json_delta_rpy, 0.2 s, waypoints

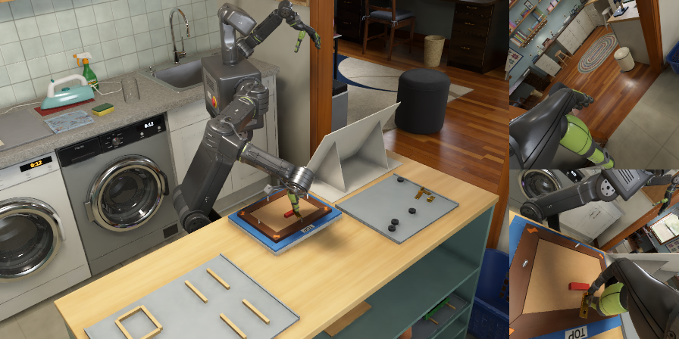R 52 -540 88, 13 8 -99, 18 98 10, 0, tips 13 38 124, 17 53 125, 6 45 63, -10 43 56, -22 42 51. L 507 338 331, 0 0 -100, -100 0 0, 96, tips 15 12 123, 21 -106 124, 4 -106 125, -13 -107 122, -28 -104 102. Base. Camera -498 -1833 1061, 26 82 -50, 94 -34 -6

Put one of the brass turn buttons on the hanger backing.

{"right": {"position": {"x": 0.5, "y": 0.8, "z": -0.3}, "rotation": {"roll": 0.0, "pitch": -1.4, "yaw": 6.5}, "thumb": {"thumb_x": 3.9, "thumb_y": 12.8, "thumb_z": -4.2}, "index": {"index_x": 1.4, "index_y": -10.3, "index_z": -4.1}, "ring": {"ring_x": 0.2, "ring_y": -0.5, "ring_z": 0.1}, "little": {"little_x": 0.6, "little_y": -0.5, "little_z": 0.4}}, "left": {"position": {"x": -0.1, "y": 0.1, "z": 0.0}}}
